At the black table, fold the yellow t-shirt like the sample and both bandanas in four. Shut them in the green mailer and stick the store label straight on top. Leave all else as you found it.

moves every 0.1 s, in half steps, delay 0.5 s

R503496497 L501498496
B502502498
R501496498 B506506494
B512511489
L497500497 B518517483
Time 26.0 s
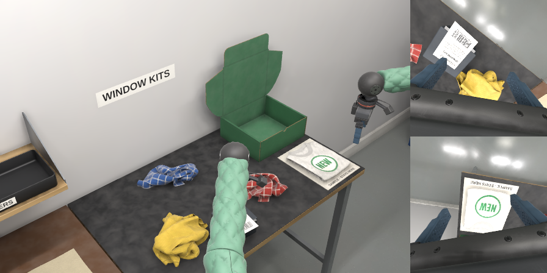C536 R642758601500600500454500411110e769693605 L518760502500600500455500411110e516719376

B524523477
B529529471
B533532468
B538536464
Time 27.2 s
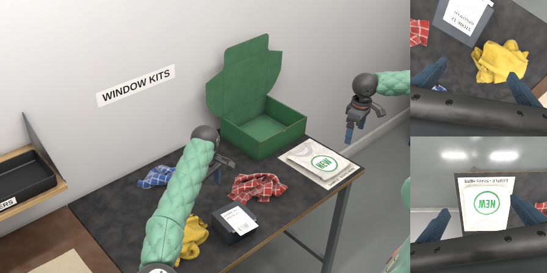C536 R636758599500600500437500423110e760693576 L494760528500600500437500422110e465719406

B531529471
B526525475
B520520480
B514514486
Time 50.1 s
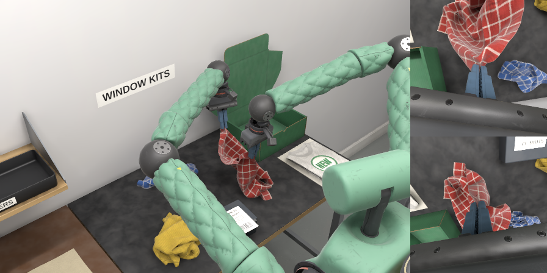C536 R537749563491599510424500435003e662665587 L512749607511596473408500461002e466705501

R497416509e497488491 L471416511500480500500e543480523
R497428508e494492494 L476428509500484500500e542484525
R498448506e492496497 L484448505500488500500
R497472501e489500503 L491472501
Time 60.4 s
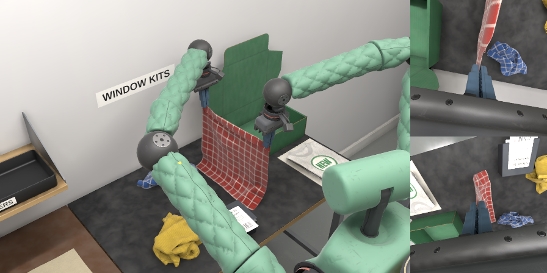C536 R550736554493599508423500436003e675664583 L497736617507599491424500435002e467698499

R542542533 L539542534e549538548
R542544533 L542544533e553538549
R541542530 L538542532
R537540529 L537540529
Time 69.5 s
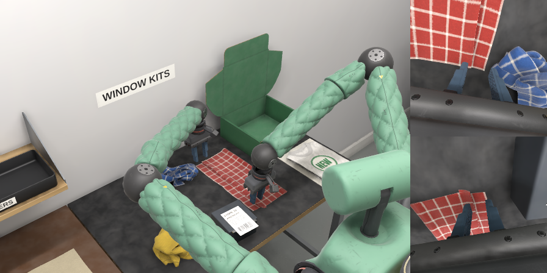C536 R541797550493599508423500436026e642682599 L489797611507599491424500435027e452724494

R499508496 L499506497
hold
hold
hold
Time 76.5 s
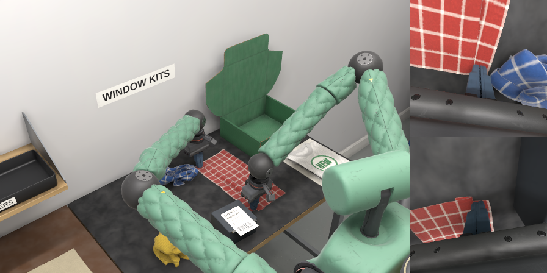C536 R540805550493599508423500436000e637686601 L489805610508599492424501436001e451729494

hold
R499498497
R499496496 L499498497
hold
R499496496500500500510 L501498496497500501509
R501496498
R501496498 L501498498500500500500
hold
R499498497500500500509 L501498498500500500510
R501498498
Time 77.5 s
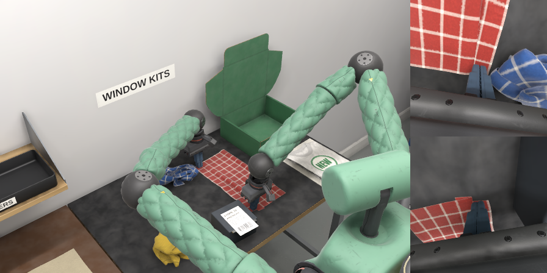C536 R540804550493599508423500436000e637686601 L489804610508599491424500436001e451729494

R503498499500500500509 L503498499500500500509
R504498499 L504498499
R504498501502500501510 L504498499500500500510
R504498501 L504498499
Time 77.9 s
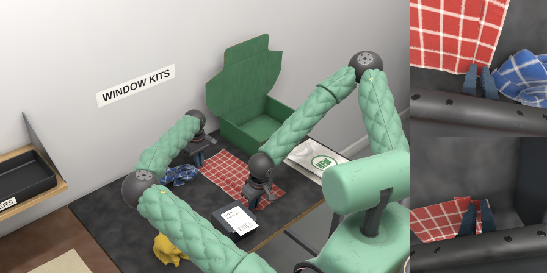C536 R540804550493599508423500436019e637686601 L489804610507599491424500436019e451729494

L504498501
R503498499
hold
hold
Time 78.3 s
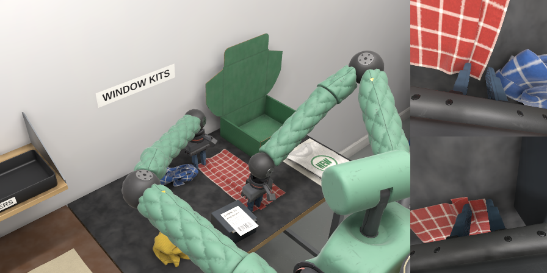C536 R540804550493599508423500436038e638686601 L489804611507599491424500436038e452729495

hold
hold
hold
R498498499
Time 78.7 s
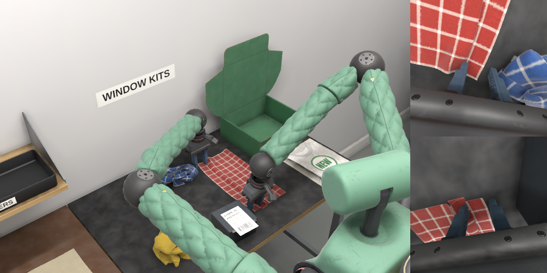C536 R541804551493599508423500436038e639686601 L490804611507599491424500436038e452729495

hold
hold
hold
L501496496
R501496498
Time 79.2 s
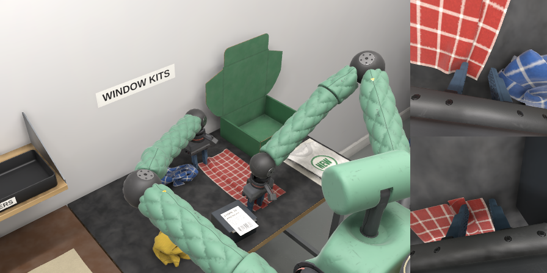C536 R541804551493599508423500436038e639686601 L490804611507599491424500436038e452729495

R501494498 L501494498
L501494498
R499494496
L501494496
L501494498
R501498498
R504498501 L504498501
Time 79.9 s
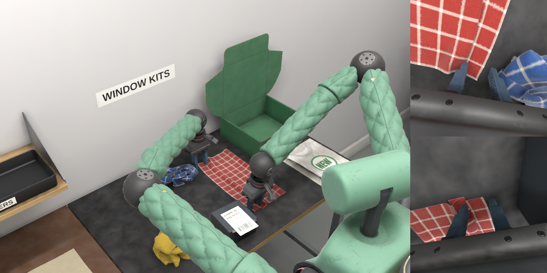C536 R541804551493599508423500436038e639686601 L490804611507599491424500436038e452729495

R506498502 L506498502
R506498502 L509498505
R508498503 L511496506
R509498505 L512496508
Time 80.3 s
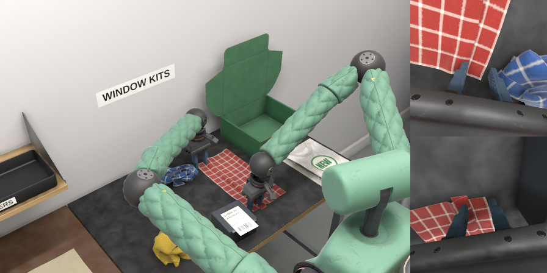C536 R541804551493599508423500436038e639686601 L490804611507599491424500436038e452729495

R511496506 L512496508
R510496508 L514498509
R510498508 L514498509
hold
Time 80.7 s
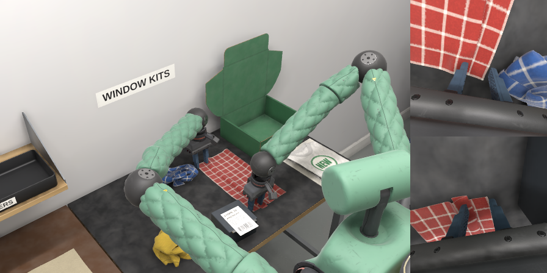C536 R542804552493599508423500436038e641686601 L492804612507599491423500436038e454729497

R503498499 L502496501
L499496497
hold
hold
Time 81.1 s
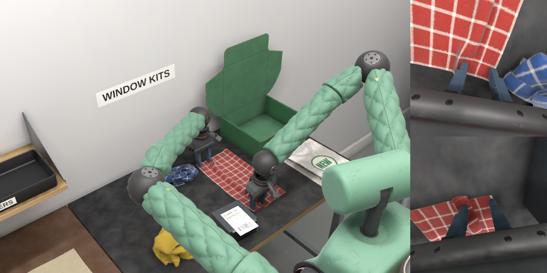C536 R544804554493599508423500436038e644686601 L495804615507599491424500436038e456730499

R501492498 L501492498
R501488498 L499488497e510504509
R499486496e501510504 L497486495e508500507
R496488492500500500496 L496488492502500501497
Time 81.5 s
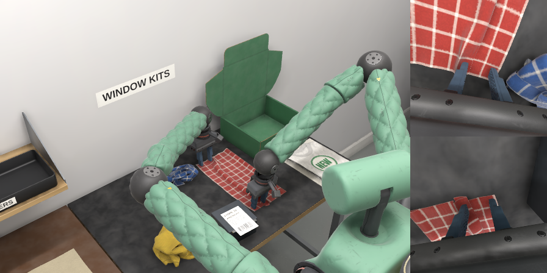C536 R545804554493599508423500436038e644686601 L495804615507599491424500436038e456730499

R492492487 L491494489
R487496483500500500495 L485496487
R490500486 L487498489
R494502492 L494500494
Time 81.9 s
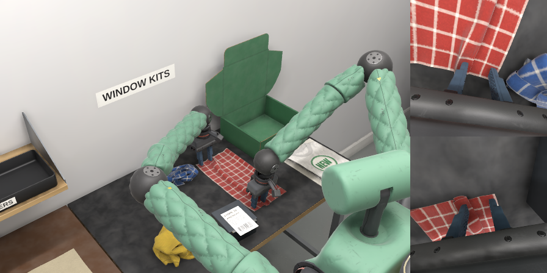C536 R545803554493599508423500436038e645686601 L495803615507599491424500436038e456728499

R499504496 L499502497
R501504496 L501504498
R501502496
hold
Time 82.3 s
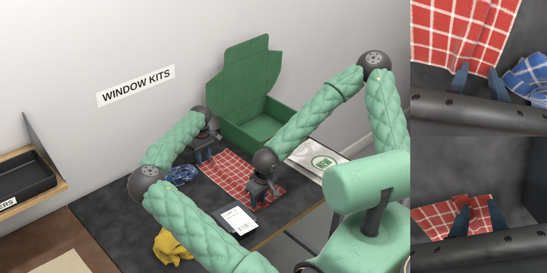C536 R543802552493599508423500436033e642685601 L493802613507599491424500436035e454728497

R499498497 L499496496
hold
hold
R499500497 L501498498
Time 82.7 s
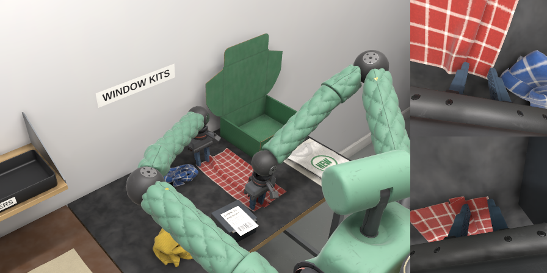C536 R543803552493599508423500436033e642686601 L493803614507599491424500436035e454729497

R499502496 L501500498
L501500498
hold
hold
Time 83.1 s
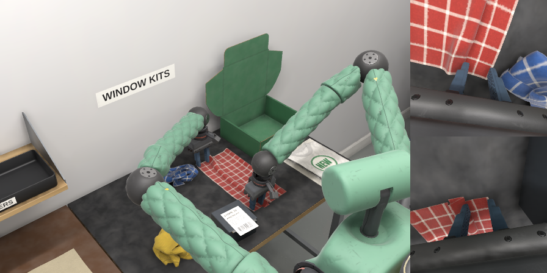C536 R542803552493599508423500436033e641686601 L492803613507599491424500436035e454729497

hold
R499498497 L501498498
R499500497500500500495 L501500498500500500494
R501502498
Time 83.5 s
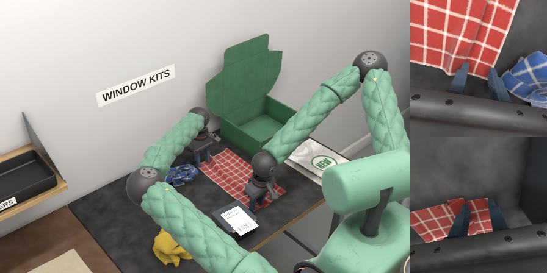C536 R542804551493599508423500436033e641686601 L493804613507599491424500436035e454729497

R501504498
L501500496
R499502497500500500495 L501502496500500500494
L499502496
R499502497500500500494 L499502497500500500492
L499504497
R499500497
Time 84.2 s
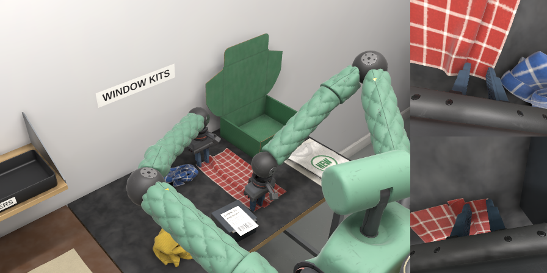C536 R542805551493599508423500436028e641686601 L493804614507599491424500436029e454729497

hold
R501502498500500500495 L501502498500500500495
hold
R499502497500500500494 L499502496500500500494
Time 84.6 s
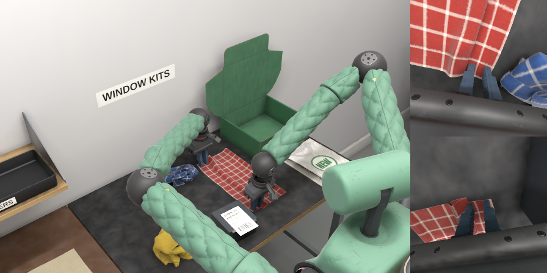C536 R542805551493599508423500436018e640686601 L493805613507599491424500436016e454730497

R499502497500500500494 L499502496500500500494
R499500497500500500495
hold
hold
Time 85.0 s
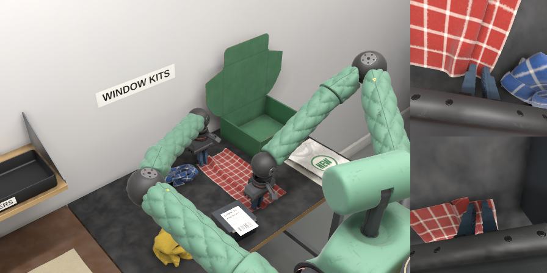C536 R542805551494599508423500436013e640686601 L493805613507599491424500436011e454730497

R501502498
hold
hold
hold
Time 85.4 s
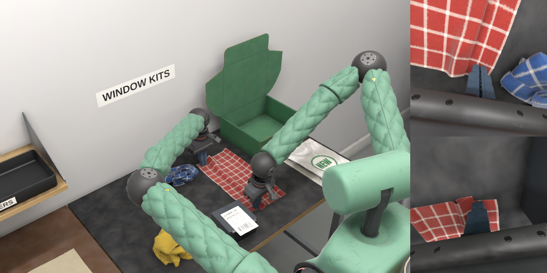C536 R542805552494599508423500436000e640686601 L493805613507599491423500436001e454730497

R501500498
hold
hold
R499502497
hold
hold
hold
hold
hold
R501500498
hold
R501502498
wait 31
R499494497 L499496497
R499486497500500500510 L499490497500500500505
R501478498499500502506 L501482498
R505474497499500502508 L504474499500500500510
R512474502 L513474504
R518480510500500500511 L522480511500500500509
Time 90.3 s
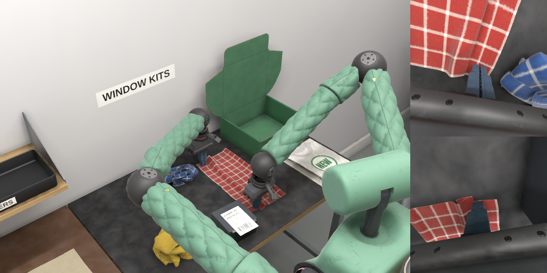C536 R542804552494599508423500436000e640686601 L493805613507599491424500436001e454730497

R523488514 L524488516
R523494514501502498515 L525492519500500500510
R521496513e525516508 L523496518e532510532
R519496513502500501505 L523496518500500500505
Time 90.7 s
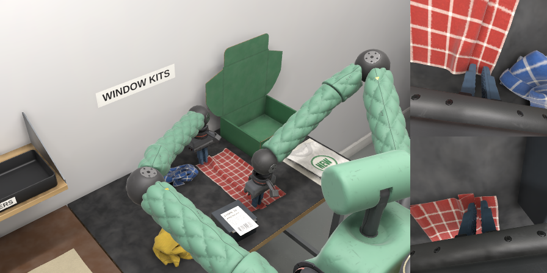C536 R543800552493599507424499436010e644684600 L494801614507599491423500436011e455728498

R516498509 L519496513
R513498506 L514496509
L507496504
hold
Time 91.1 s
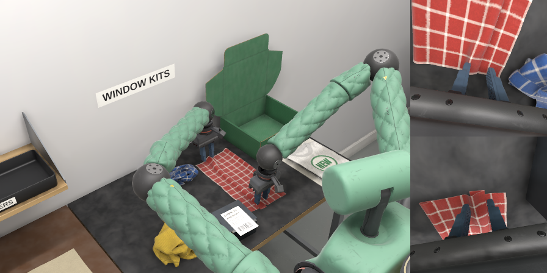C536 R548799555493600507423500436031e651684600 L499800618507599491424500436030e459728502

hold
L499498496
R501498496
R500506494 L499504496
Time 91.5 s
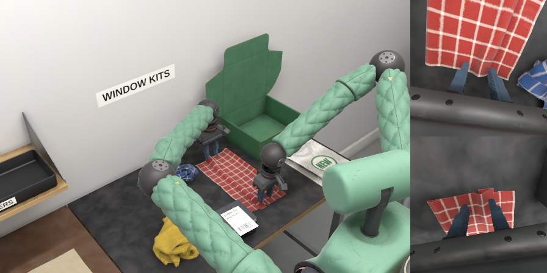C536 R551799557493599508423499436036e655685600 L502799621507599491424499436035e462728505

R499514491 L499512496
R499518491 L497516495
R499516491 L497514495
R501510492 L499508496
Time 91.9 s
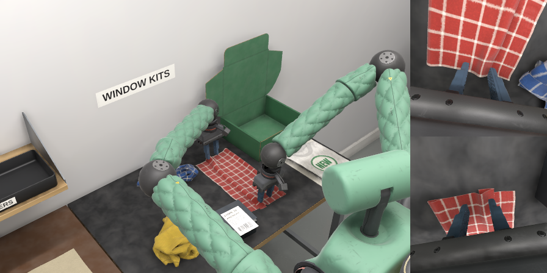C536 R551799557493599508423500436036e655685600 L502800621507599491423499436035e462728505

hold
hold
hold
L499496497
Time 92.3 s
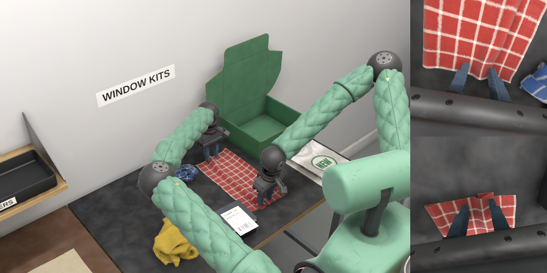C536 R550803556493599508423500436036e652686601 L502803620507599491423499436035e462730505

L499498497
R499500497500500500494 L499500497501500498494
L501500496
L501500496
hold
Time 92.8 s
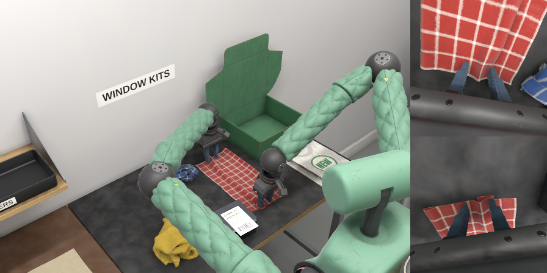C536 R550803555493599508423500436036e652687601 L502803620507599491423499436035e462731504

R501498498501500498494 L501500498502500501492
L499500497
R499498497500500500500 L499502496
R499500497
